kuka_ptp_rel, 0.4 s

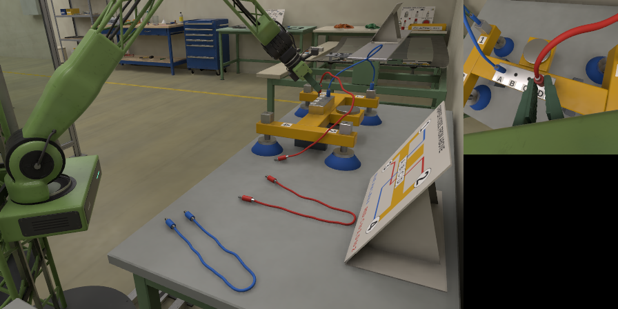R joints -18 39 95 -70 21 91, 1010 229 200, 67 -13 -73, -19 -98 0, 14. Torso joints 570. Base. Camera 413 -1002 533, 18 90 -40, 98 -21 -4

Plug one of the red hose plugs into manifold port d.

PTP_REL {A1 0.08, A2 0.76, A3 0.03, A4 -3.13, A5 -0.46, A6 2.96}
GRIP(0.3)
